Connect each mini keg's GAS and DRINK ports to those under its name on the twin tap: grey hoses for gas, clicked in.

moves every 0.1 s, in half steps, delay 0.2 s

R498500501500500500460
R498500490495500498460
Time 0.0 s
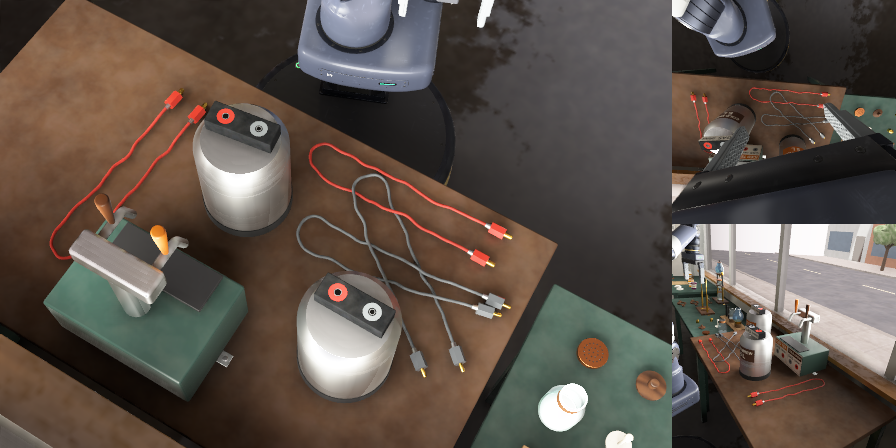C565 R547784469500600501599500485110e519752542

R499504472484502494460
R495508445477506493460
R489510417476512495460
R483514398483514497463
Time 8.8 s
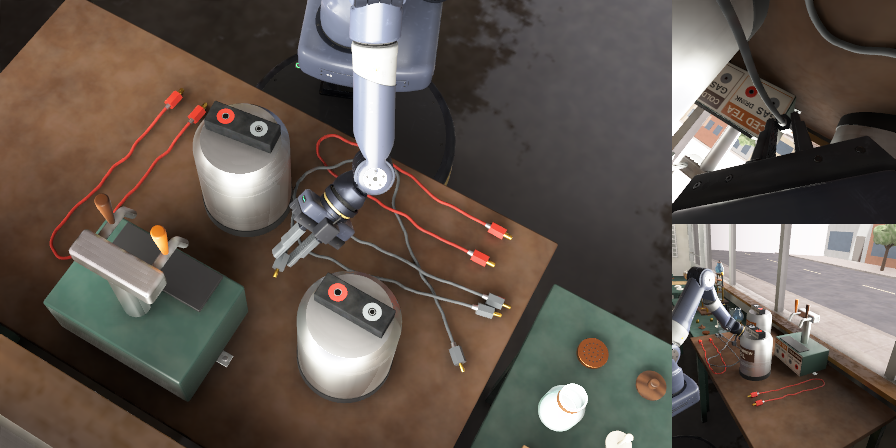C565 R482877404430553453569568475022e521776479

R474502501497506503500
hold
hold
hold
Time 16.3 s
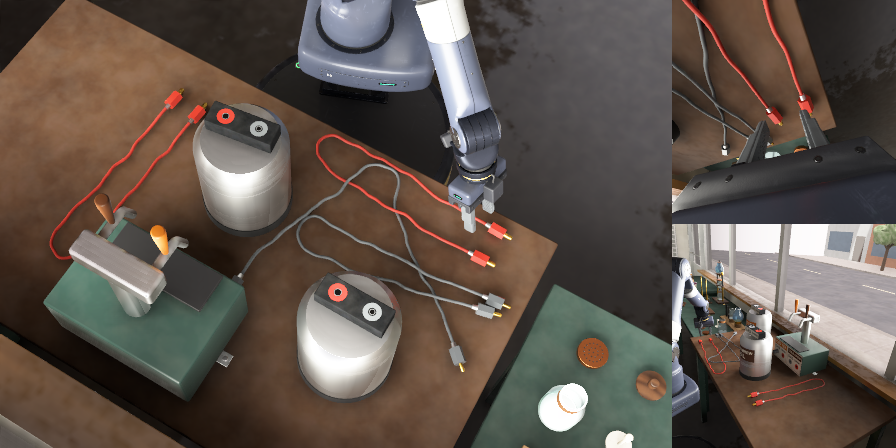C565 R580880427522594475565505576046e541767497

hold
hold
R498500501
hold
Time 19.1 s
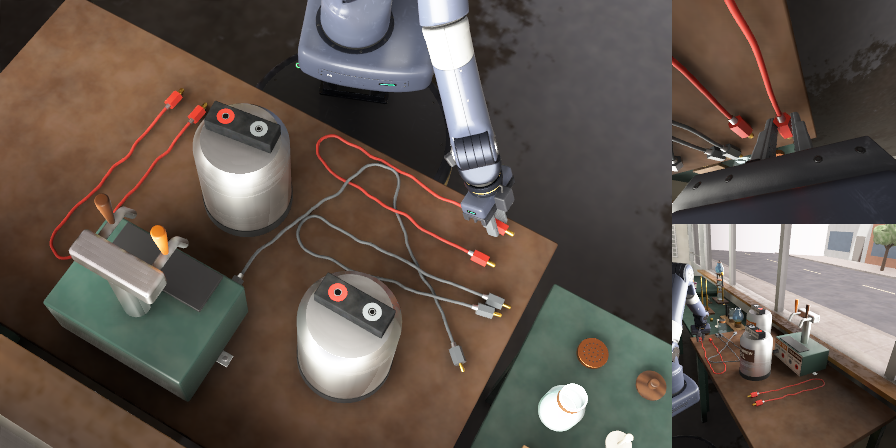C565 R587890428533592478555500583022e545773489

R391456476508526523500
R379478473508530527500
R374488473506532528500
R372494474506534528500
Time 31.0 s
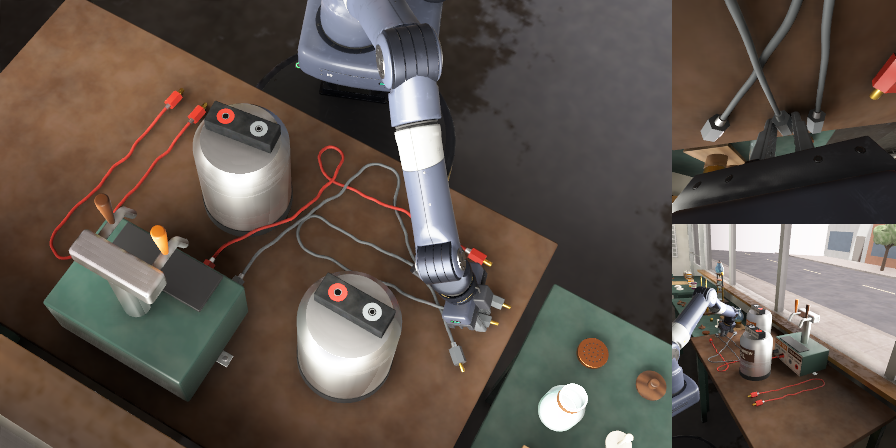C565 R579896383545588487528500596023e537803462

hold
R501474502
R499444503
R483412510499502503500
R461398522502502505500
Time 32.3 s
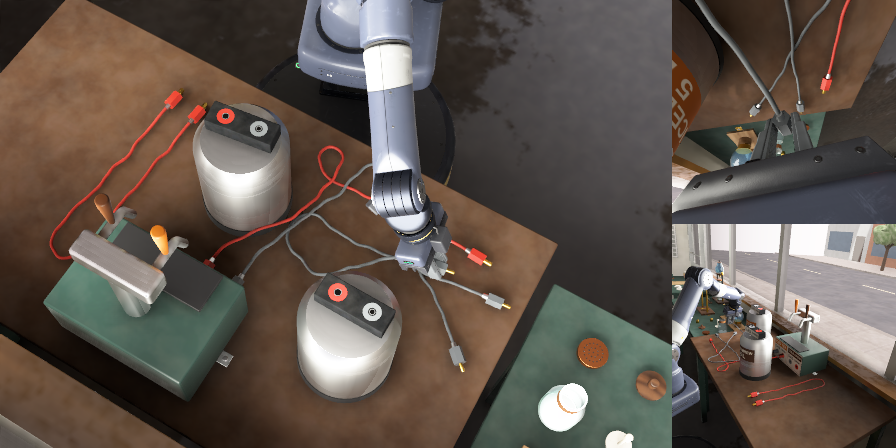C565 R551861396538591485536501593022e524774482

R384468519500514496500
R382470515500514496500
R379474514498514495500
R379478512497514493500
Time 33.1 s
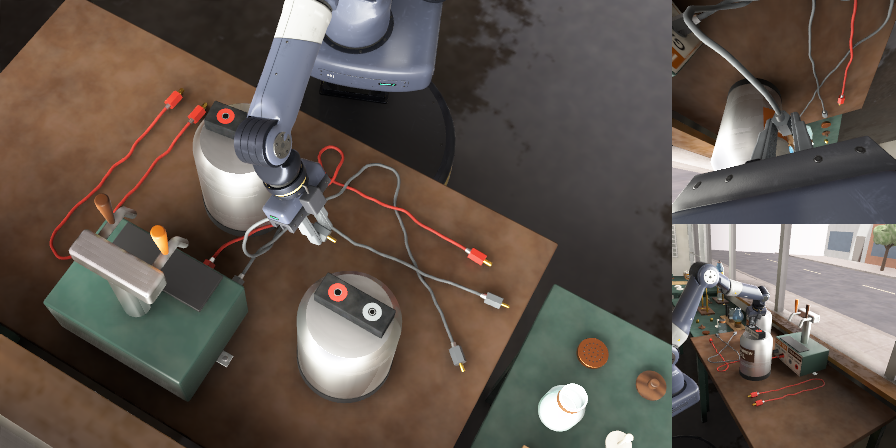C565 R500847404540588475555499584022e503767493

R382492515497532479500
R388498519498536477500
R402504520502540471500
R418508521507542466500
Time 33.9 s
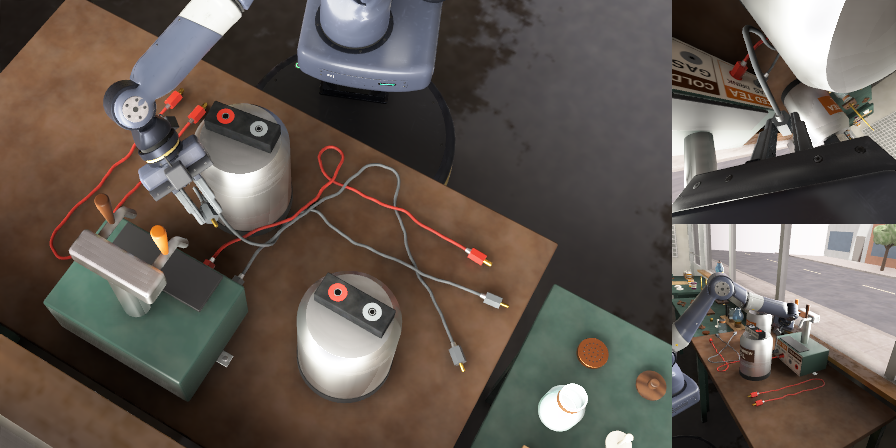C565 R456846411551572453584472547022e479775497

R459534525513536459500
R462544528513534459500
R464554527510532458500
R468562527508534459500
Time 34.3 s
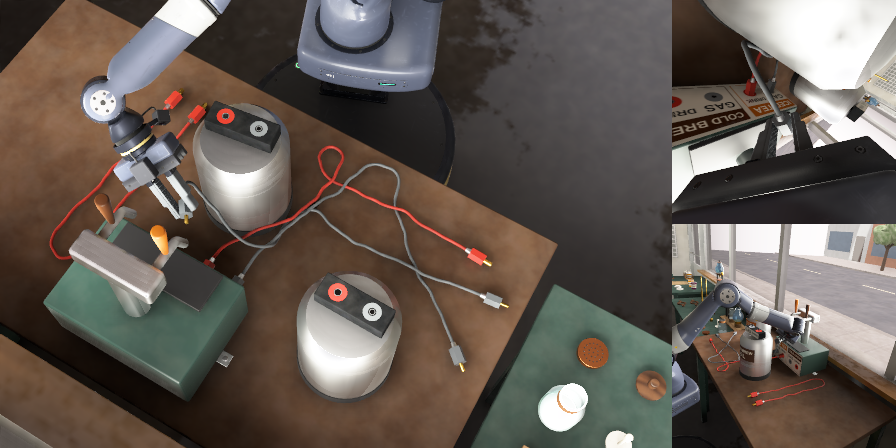C565 R445853415556561444581444519022e469780498

R470570522506536460500
R470576516504538461500
R468578508502540464500
R470572502499540468500
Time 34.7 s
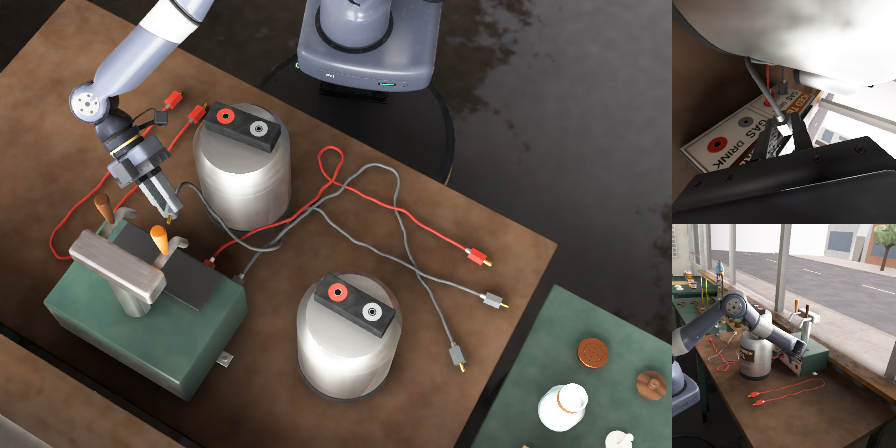C565 R438866421557547433561421496022e460789499

R477556502500532476500
R485534500500520485500
R494514501501510493500
hold
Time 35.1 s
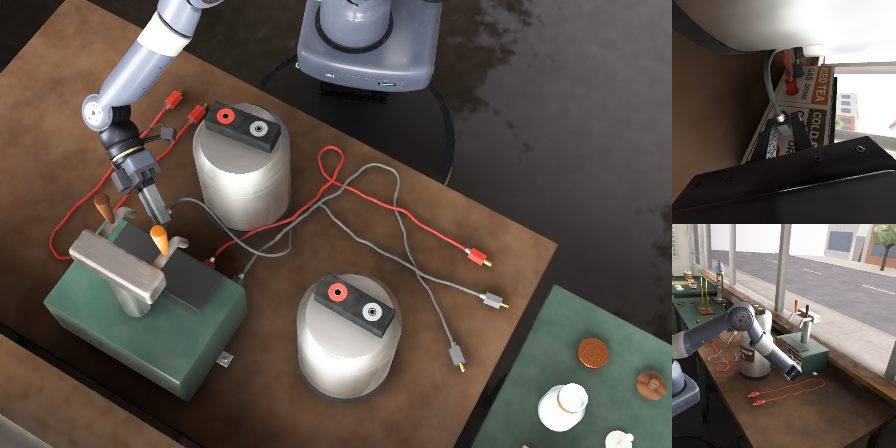C565 R431881421546534418537409482022e452799499

hold
hold
hold
hold
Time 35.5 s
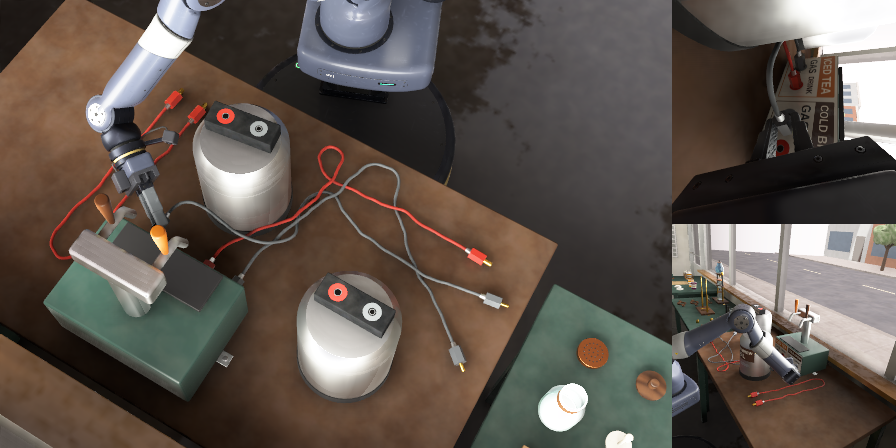C565 R430883421543533416533408480022e451800499

R503498501
R504498500
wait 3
R513504494
R524508485
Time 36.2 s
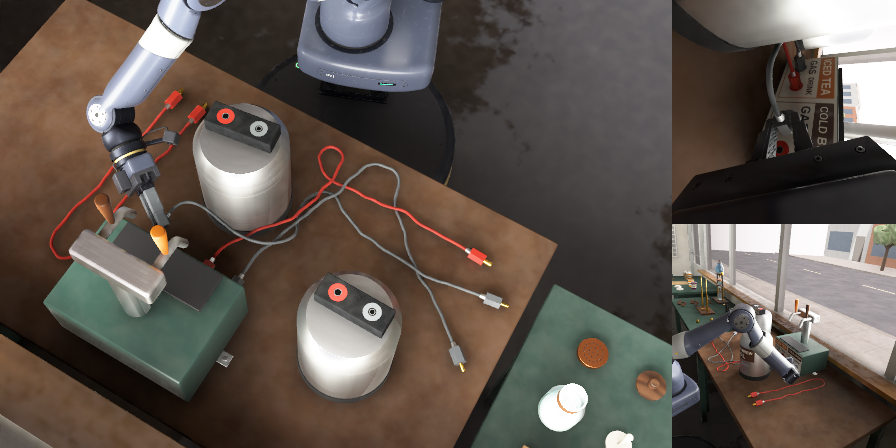C565 R430883421543534416533408480022e451800499

R530510480
R531510482498500501500
R524508485
R514504487
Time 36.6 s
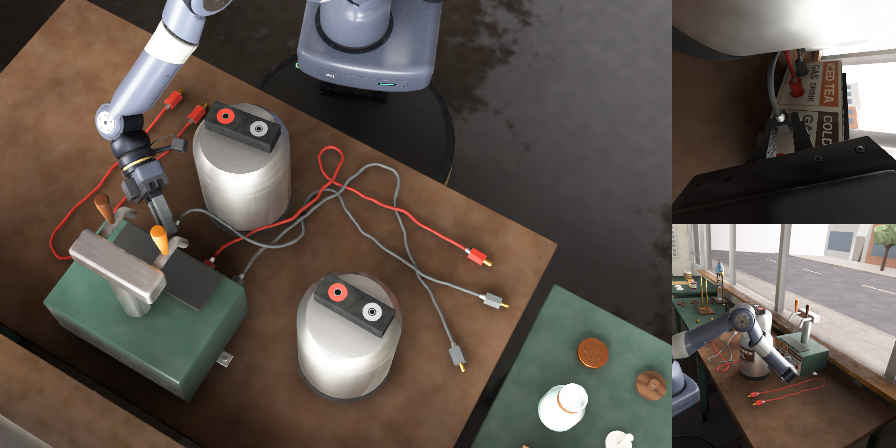C565 R435885418543533416533408480022e453800497

R504500489
R498498490
R494498487
R492500486
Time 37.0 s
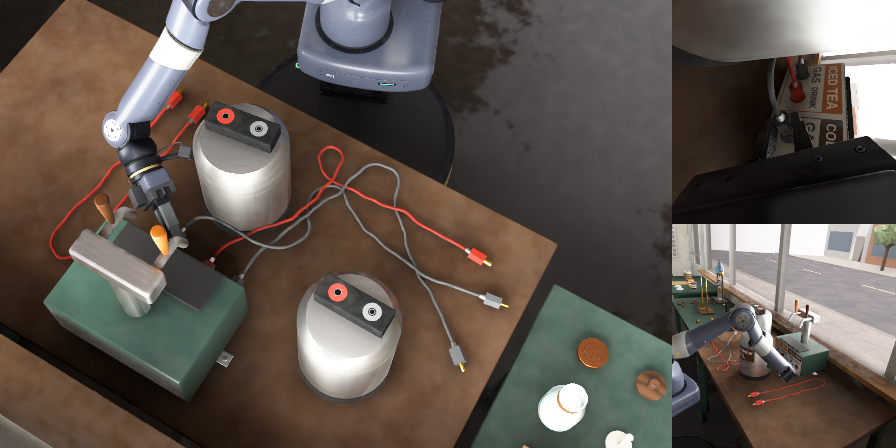C565 R437886415543533416533408481022e454801494

R494500492
hold
hold
R493498485498502501500
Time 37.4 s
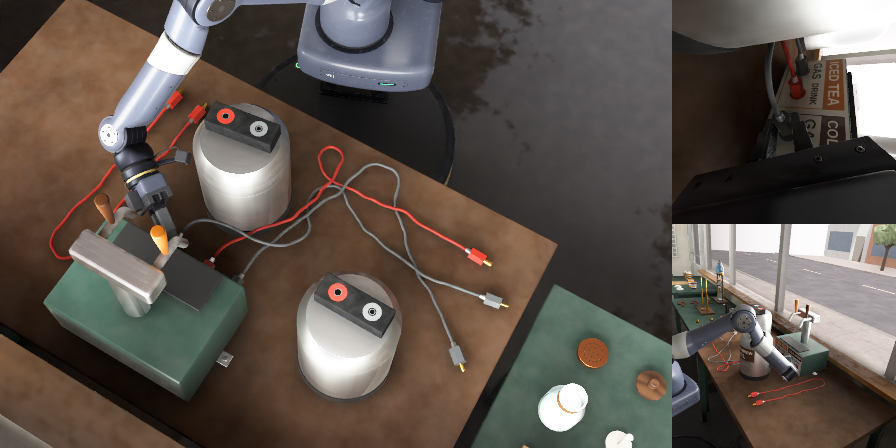C565 R436887413544533416533408481022e453802493

R487498475498504501500
R485498472
R485498472498504501500
R485498472
hold
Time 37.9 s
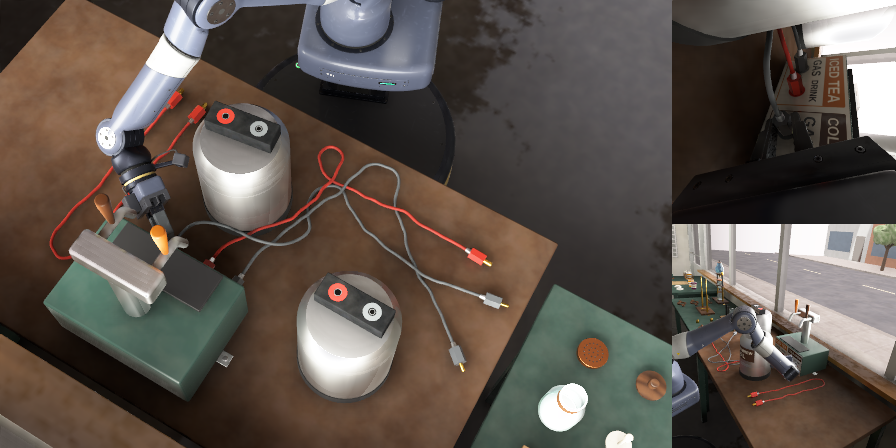C565 R435887411544533417533408481022e453804492

hold
R497498493499504503500
R503498503499502503500
R504498505
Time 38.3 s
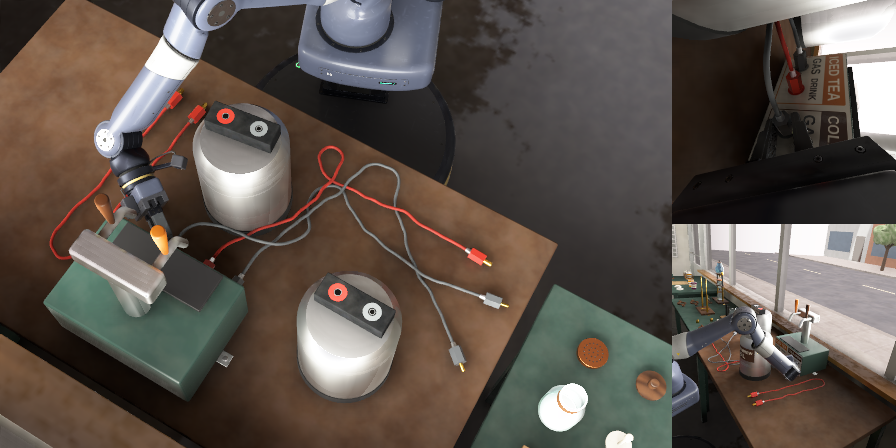C565 R435886410544533416533407481022e453805492

R504498505
hold
hold
R504498505500498500518
hold
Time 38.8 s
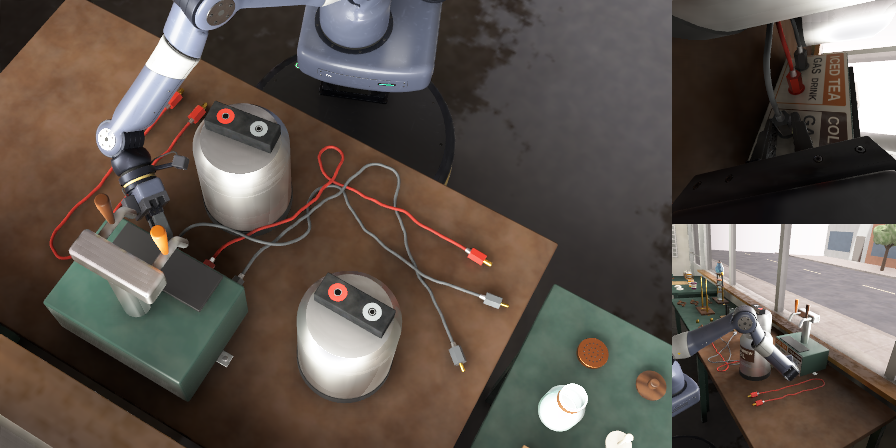C565 R435887410543533416533408481022e453804492

hold
hold
hold
hold
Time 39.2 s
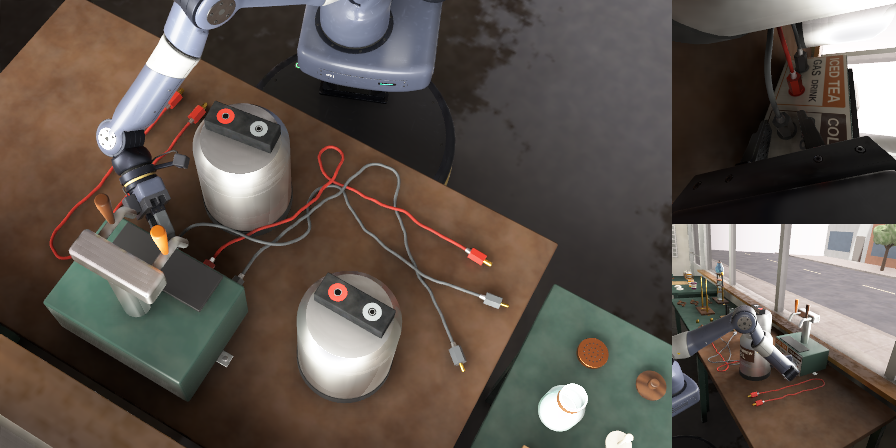C565 R435886411543533416533408481040e453804492

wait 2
R492492517500500500506
R481484537
R467474563
R458466582501502497500
R461468594513504490500
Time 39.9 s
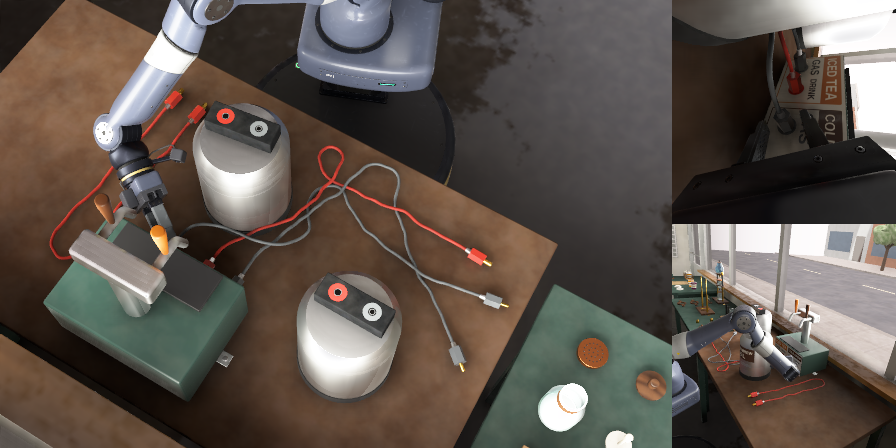C565 R433885414544533416533408481046e453802495

R471472592526506480500
R484482577533510472500
R496492561539512470500
R505498546543514470500
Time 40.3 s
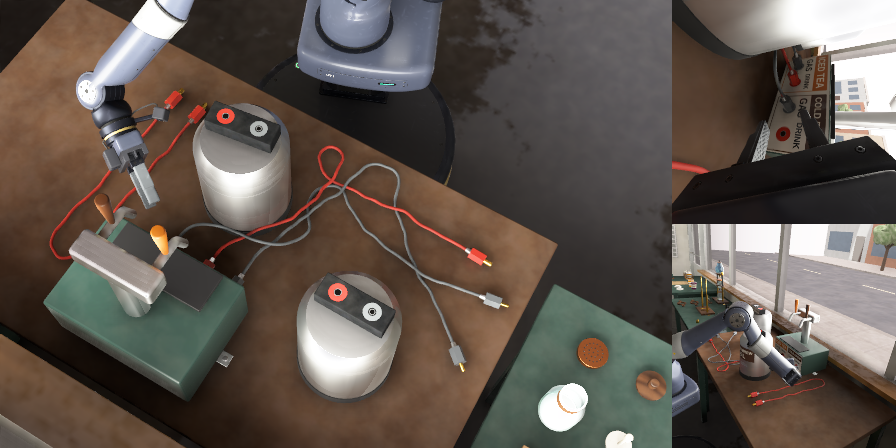C565 R425879433544537418525408471046e450795507

R507500541543516470500
R509500535542520472500
R510502533543520474500
R512502532541522475500
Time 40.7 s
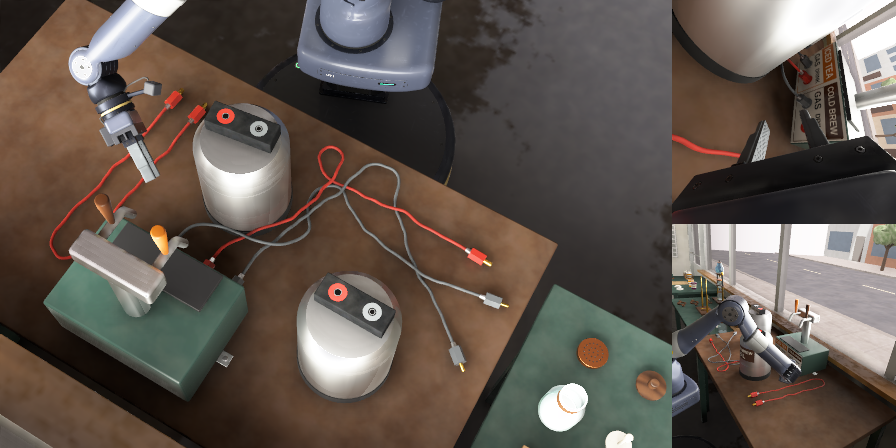C565 R425878445546551427500418443046e452789512

R512502532541524475500
R512502532542524477500
R511502530541526479500
R511502530542528481500
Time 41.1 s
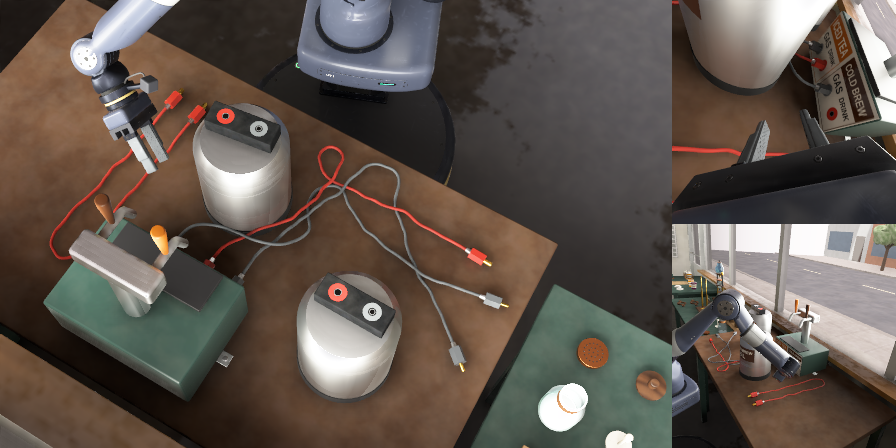C565 R427879452546564438474443422046e456784513

R511502530543530483500
R512504532542532486500
R512502532540532487500
R511500530541532488500
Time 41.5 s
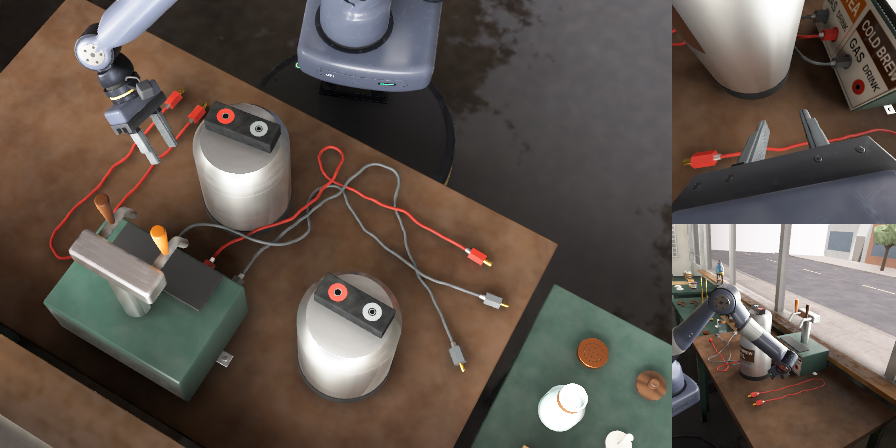C565 R430879458544575451451475417046e460779514

R511502530542534490500
R511502530538536492500
R512500532539538494500
R512500532540538496500
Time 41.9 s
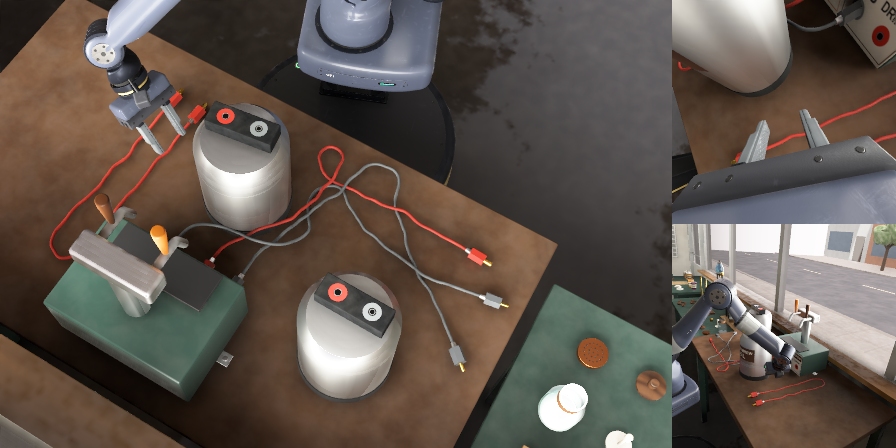C565 R432880465541584465430504429046e465776514

R512500532539538498500
R510500533538538501500
R510500533537540503500
R509498531535540504500
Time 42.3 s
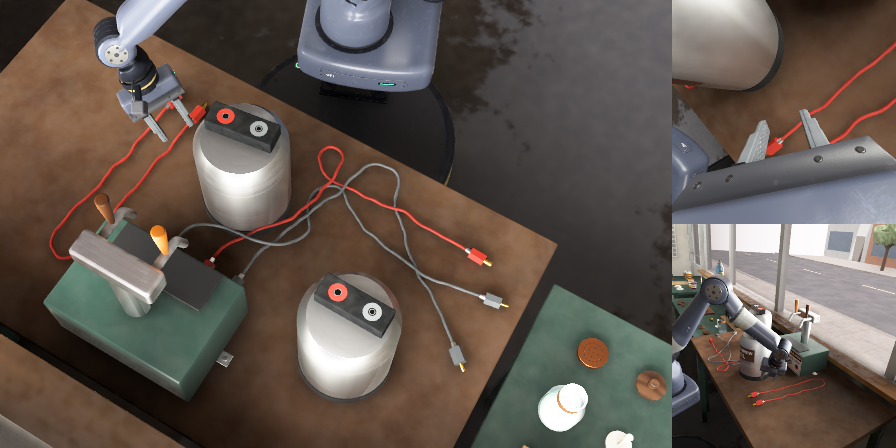C565 R435881472536591480414524456046e469772514

R509498531536540506500
R510498533535542509500
R510498533533542510500
R510498533532542512500
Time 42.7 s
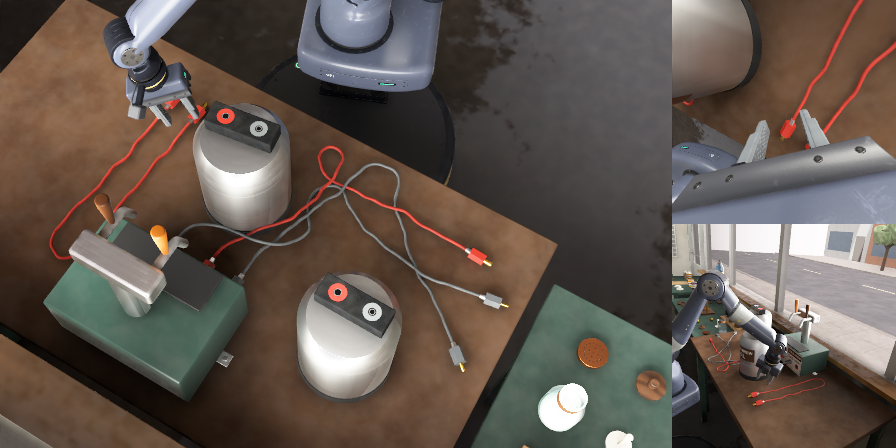C565 R436881479529596496405529491046e473769514

R510496533531542515500
R508496534530540517500
R508496532528540518500
R506496524522532514500
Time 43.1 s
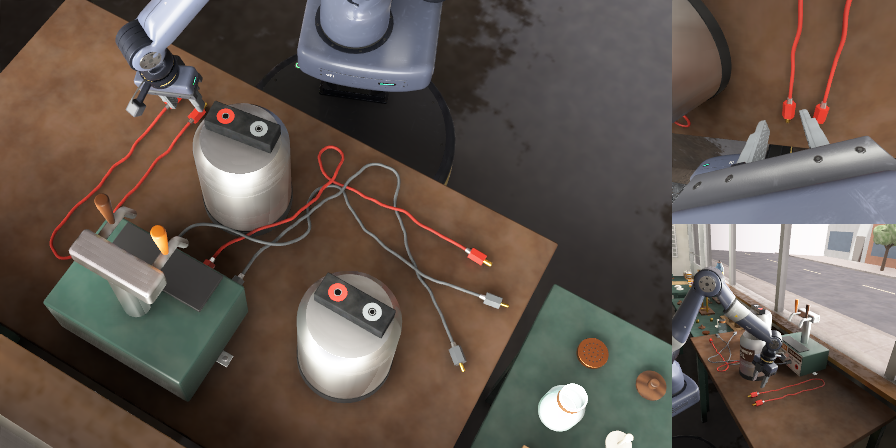C565 R439880486521597511406518528046e478767514

R505498515514520511500
R504498509507510506500
R502498504
hold
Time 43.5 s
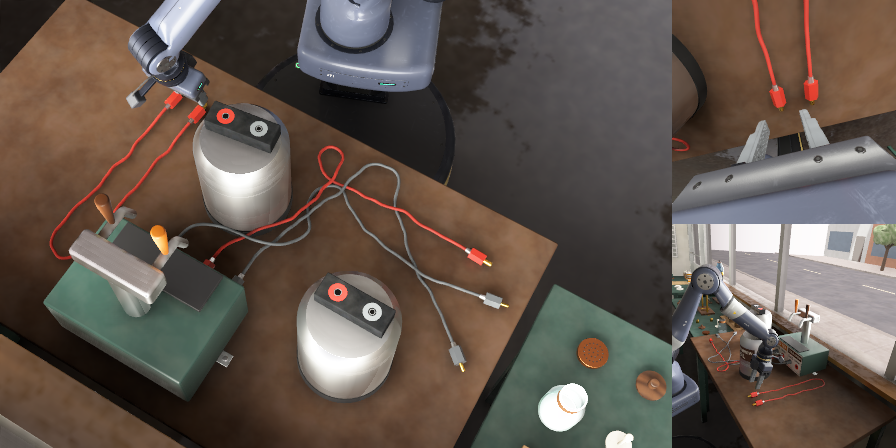C565 R440880491515596523414501551046e480766513

hold
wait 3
R500502500
hold
hold
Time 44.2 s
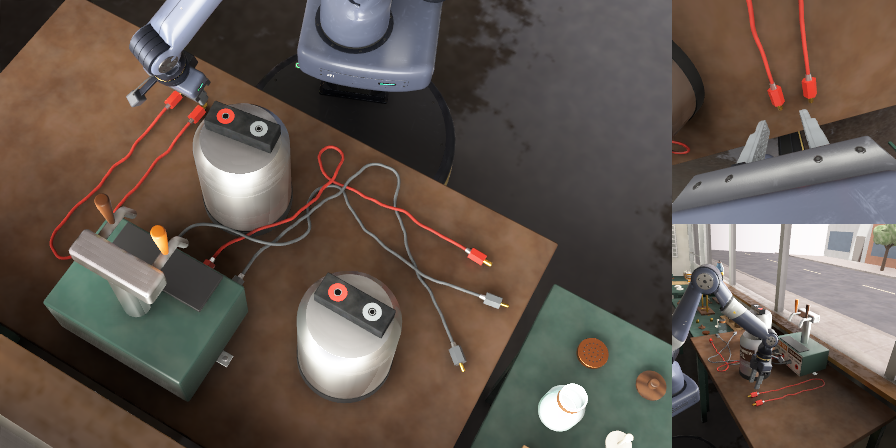C565 R440880492514596524415500552046e481765513

hold
R505520496500492500500
R507540490500486500500
R505550491500484500500
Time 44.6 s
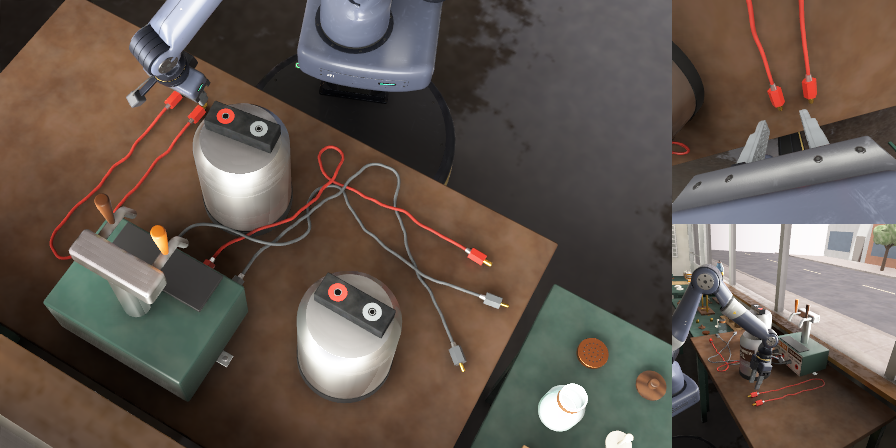C565 R440880492514596524414500552046e480766513

R504548494498484501500
R501546497
R500540500
R501530502
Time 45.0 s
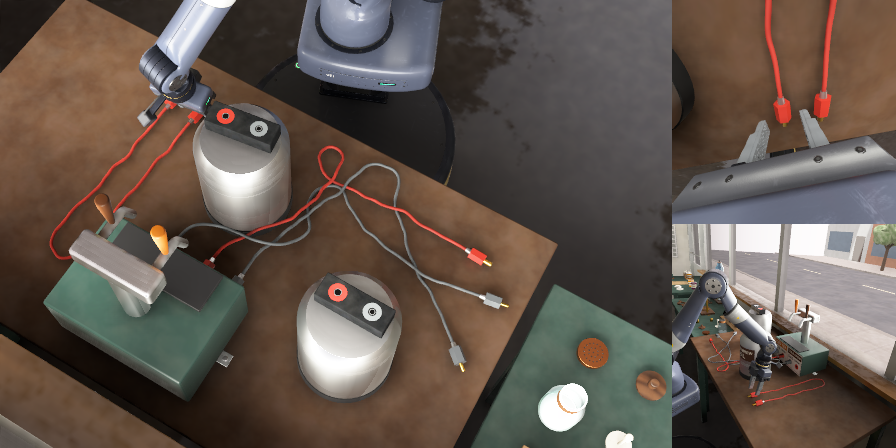C565 R441891490511596525409500541046e477770508

R503520501
R502510499
hold
R500502500500500500460
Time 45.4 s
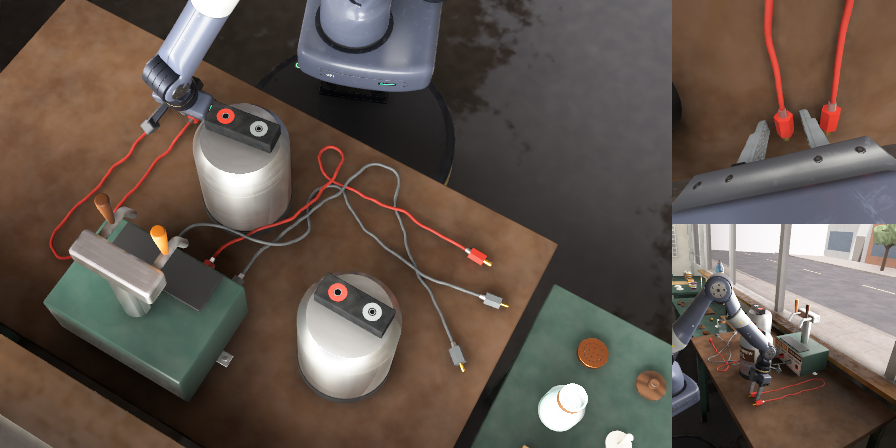C565 R441897490511596525409500541046e473773506

R500502500500500500460
R500502500500500500460
R501502502500500500466
hold
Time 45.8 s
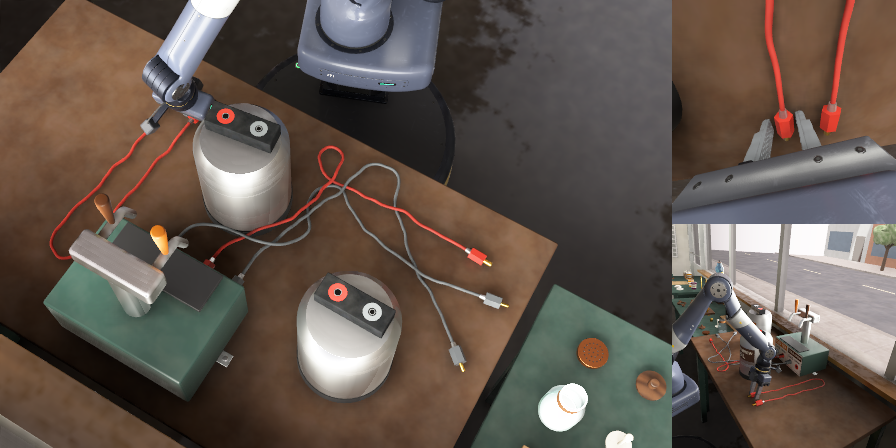C565 R441897490511596525409500541030e473773506

hold
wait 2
R501476502
R500446500500498500500
R498420490493490494500
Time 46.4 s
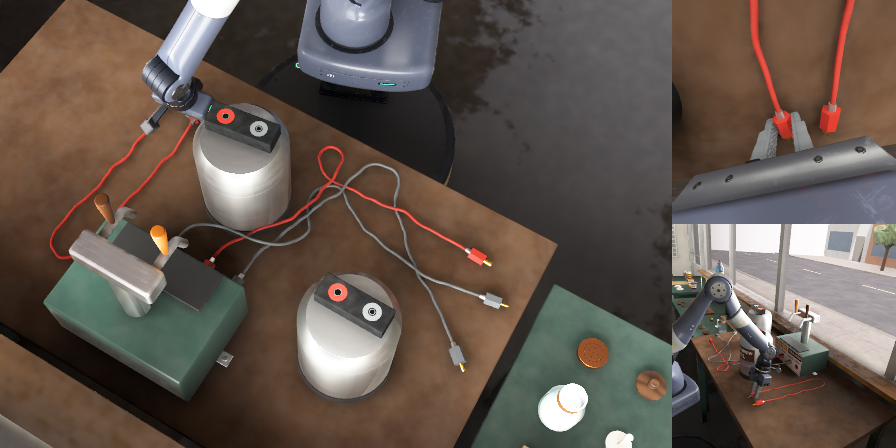C565 R441897490512596525409500541022e473773506

R496414480487480486500
R491436471480470480500
R490462463475462478500
R491482460473460479500
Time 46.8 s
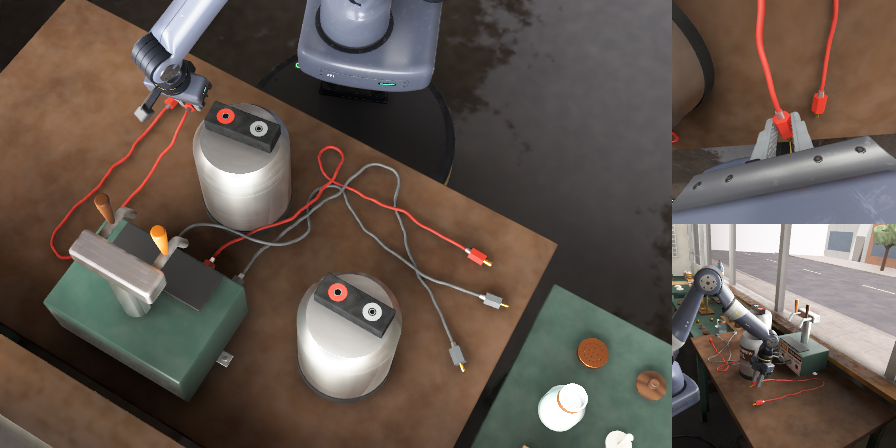C565 R440880487515597520405509531022e480767511

R492490462471460480500
R490494463468458482500
R490496463467458484500
R490498463468458488500
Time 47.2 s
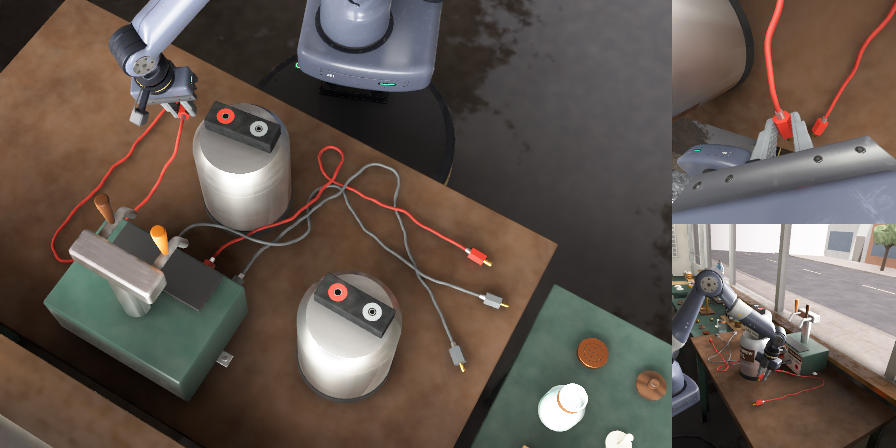C565 R438876478527596506404527497022e477768512

R490498463466460489500
R490498463463460490500
R490500463464460492500
R491500465463460495500
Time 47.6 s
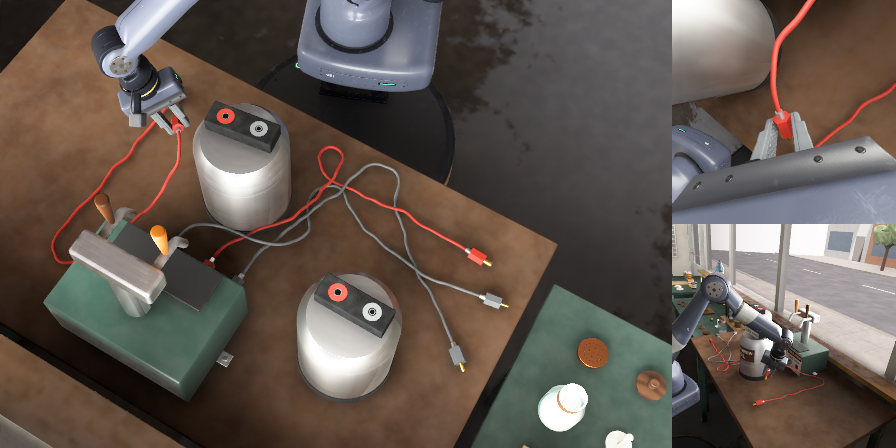C565 R435876470536593491413531461022e472771511

R491498465462460497500
R489498465462462497500
R489500465461464500500
R489500465460464503500
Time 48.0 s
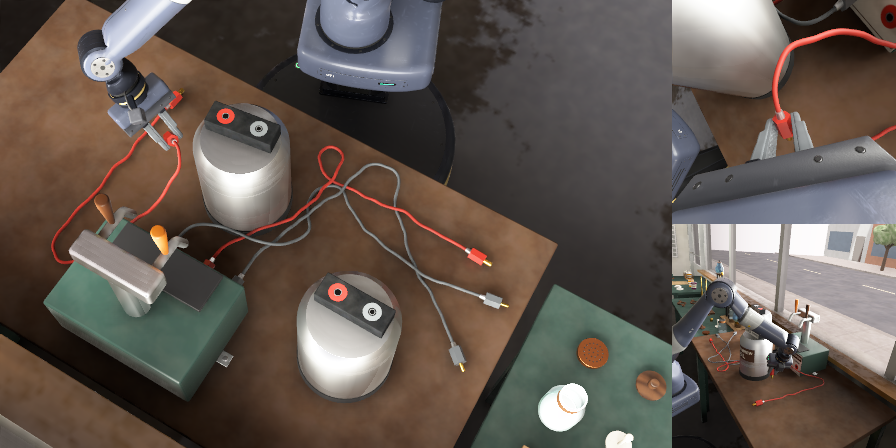C565 R433876462544587478431518430022e466776510

R492500466460464503500
R489500465459466505500
R490502467457466506500
R490502467456468509500
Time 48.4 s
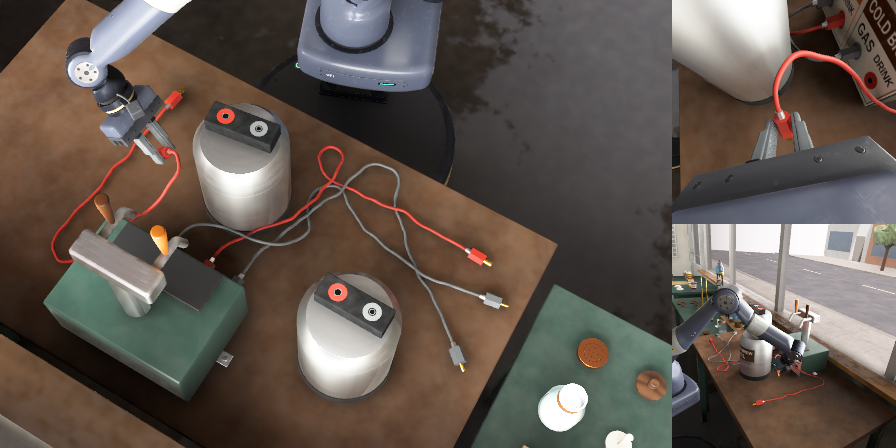C565 R430876454551579466453492412022e461781508

R488504468457468511500
R488506468457468512500
R488508468458470514500
R488512468457472517500
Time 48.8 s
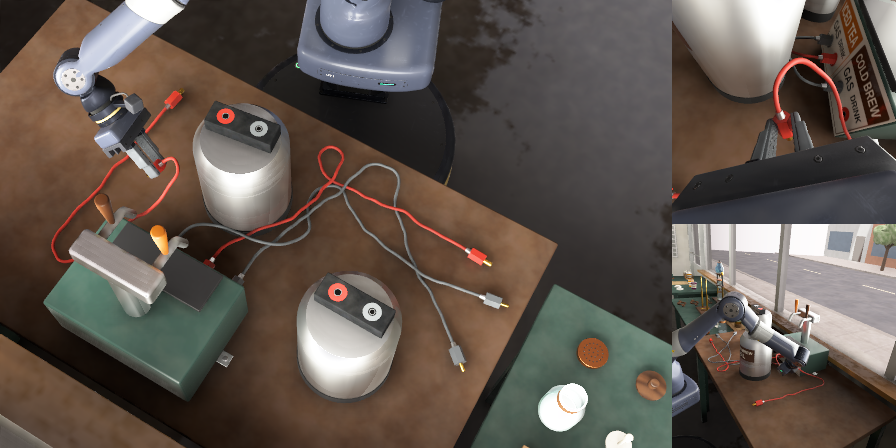C565 R428877447556569454477461411022e456787507

R489514470456474520500
R489518470457474521500
R487522471457474521500
R486524469458474523500
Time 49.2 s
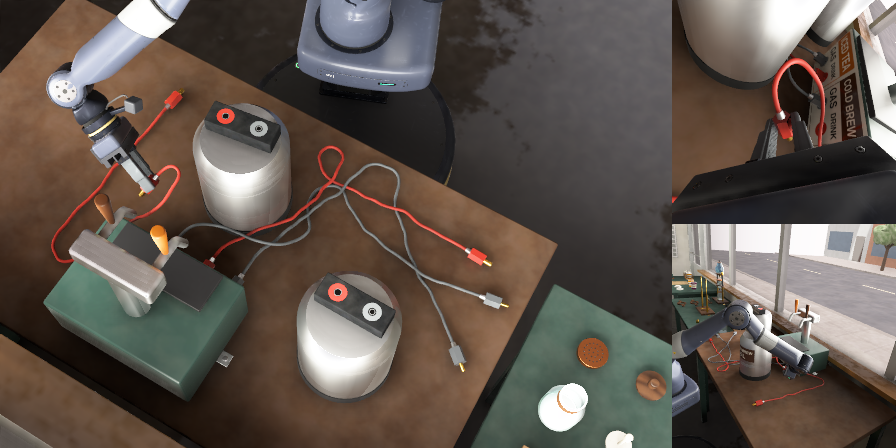C565 R425880440558561445501432426022e451795505

R487524471459476525500
R487526471459478527500
R487526471459480527500
R490520478469484523500
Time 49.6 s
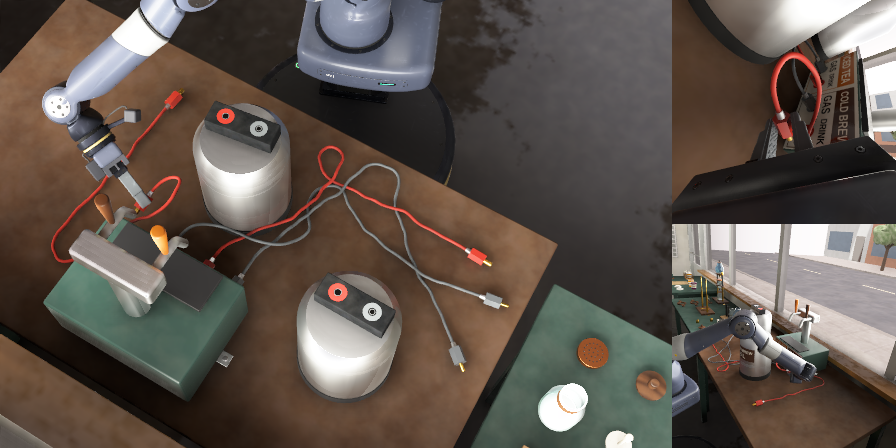C565 R421885433559552438527416454022e447804502

R494512487481490515500
R498504495491496509500
hold
hold
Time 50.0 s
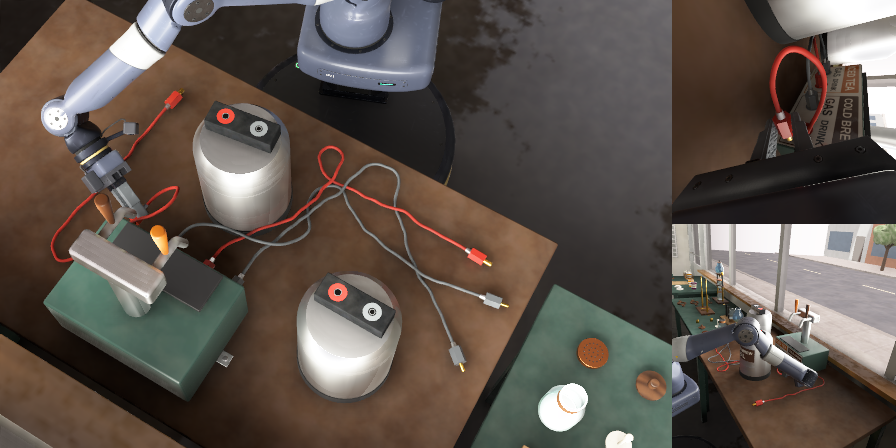C565 R419889428558548434543413475022e444812500

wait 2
R514492492498498495500
R525488482494498492500
R528488479492500488500
R525486482492500486500
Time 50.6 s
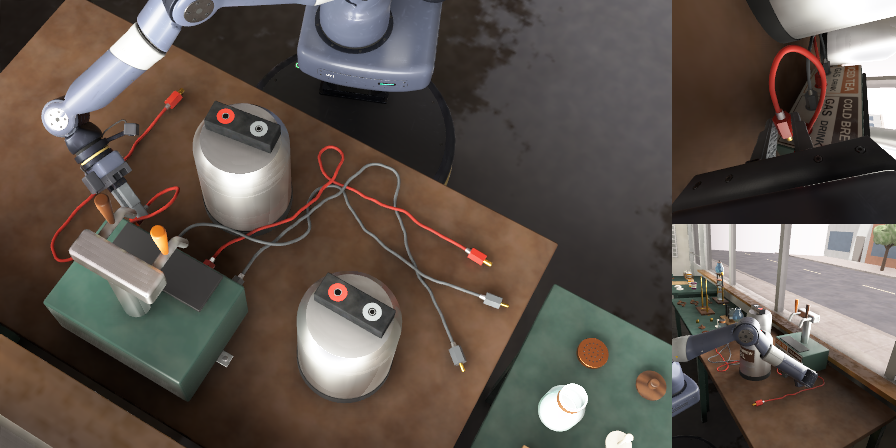C565 R420889428559547434542413476022e445812500

R517490488492500488500
R508492492494500492500
R503496497498500495500
hold
